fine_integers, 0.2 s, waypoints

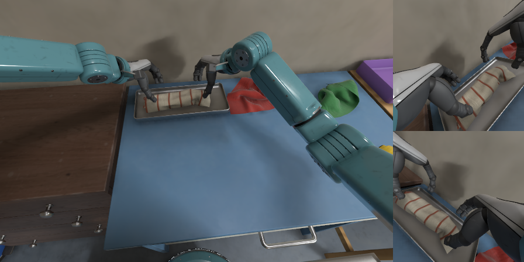R 648 -71 857, 0 31 -95, 97 22 7, 64, tips 15 7 125, 21 86 125, 4 87 125. L 648 76 856, 2 -34 -94, -97 21 -10, 65, tips 15 -7 124, 21 -87 126, 4 -87 126. Base. Head -6 54. Camera 179 -7 1261, 58 -6 -81, -10 -99 0
64817,-7059,85676,-18158,-22905,-3719,6401,1500,738,12456,2141,8603,12507,429,8674,12508,64768,7588,85643,18058,-22852,4244,6465,1481,-692,12445,2097,-8662,12579,372,-8652,12570,0,0,0,-1005,9485

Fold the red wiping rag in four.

64661,-7531,85993,-17635,-23329,-3925,6407,1512,788,12415,2132,8551,12522,434,8666,12513,64692,7979,85897,17339,-23337,4433,6519,1470,-659,12447,2094,-8595,12573,368,-8645,12575,-10,-4,0,-959,9477
